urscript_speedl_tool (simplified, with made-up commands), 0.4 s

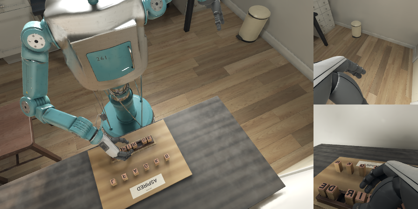R -133 813 260, 62 73 29, 39 4 -92, 32, tips 15 23 124, 24 70 125, 7 70 126. L 258 481 667, 42 75 -52, -34 -40 -85, 96, tips 15 12 123, 21 -106 124, 4 -106 125. Base. Camera 1675, 0 86 51, 100 0 0

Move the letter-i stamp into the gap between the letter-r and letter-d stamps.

right: speedl(in_tool([-0.004, 0.000, 0.006, 0.00, 0.00, 0.00]), a=5)
right: rq_move(188)
right: set_thumb([0.000, 0.013, 0.000])
right: set_index([0.000, -0.014, 0.000])
right: set_middle([-0.002, -0.015, 0.000])
left: speedl(in_tool([0.000, 0.000, 0.000, 0.00, 0.00, 0.00]), a=5)
left: rq_move(0)
left: set_thumb([0.000, 0.000, 0.000])
left: set_index([0.000, 0.000, 0.000])
left: set_middle([0.000, 0.000, 0.000])
set_base([0.000, 0.000, 0.000])
